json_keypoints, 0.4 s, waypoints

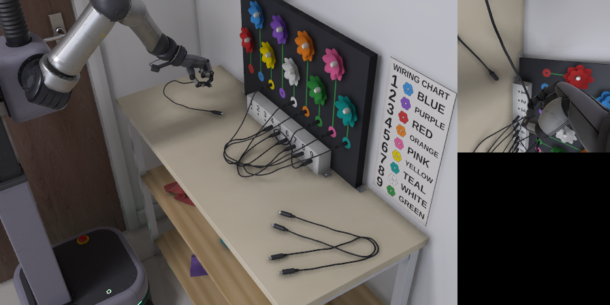R 526 -155 139, 14 -62 -77, 97 25 -2, 2, tips 14 28 90, 15 48 92, 6 37 53, -8 35 47. Base. Camera -101 -1474 1013, 36 70 -62, 87 -50 -6
{"arm": {"points": [509.2, -80.6, 232.2, 515.4, -157.7, 139.7, 537.0, -152.1, 139.2], "thumb": [14.2, 27.5, 90.2], "index": [15.2, 47.7, 91.7], "middle": [5.6, 37.3, 53.2], "ring": [-8.1, 35.3, 47.4]}, "base": [0.0, 0.0, 0.000]}

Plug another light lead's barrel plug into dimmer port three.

{"arm": {"points": [481.8, -148.5, 230.8, 520.2, -219.3, 141.3, 533.4, -204.8, 137.7], "thumb": [15.2, 37.0, 85.6], "index": [17.1, 38.1, 86.2], "middle": [5.7, 38.0, 52.5], "ring": [-9.1, 36.4, 47.2]}, "base": [0.0, -0.1, 0.000]}
